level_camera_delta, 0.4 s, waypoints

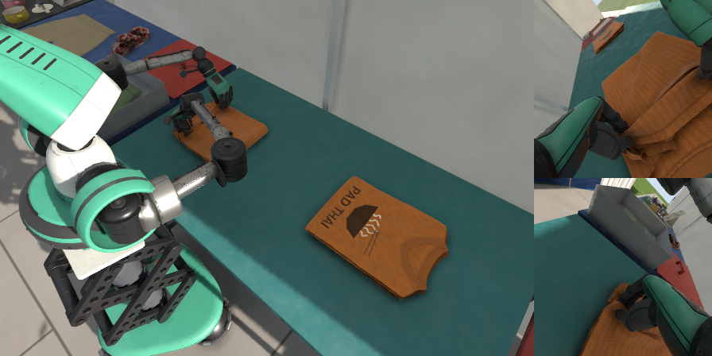R -363 863 947, 1 100 0, -74 1 68, 3, tips 15 40 124, 21 59 126, 3 56 125, -13 50 121, -27 52 109. L -231 864 1103, 0 100 0, -75 0 67, 2, tips 16 -30 124, 21 -47 125, 4 -48 125, -13 -47 122, -28 -49 109. Base. Camera 902, -4 77 63, 100 5 0

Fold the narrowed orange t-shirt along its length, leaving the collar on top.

R500510500500500500497t507540475i498473487m501488494r501496498l500500500 L501510499500500500498t505457478i497523488m501513492r500501500l500500500 B500500500
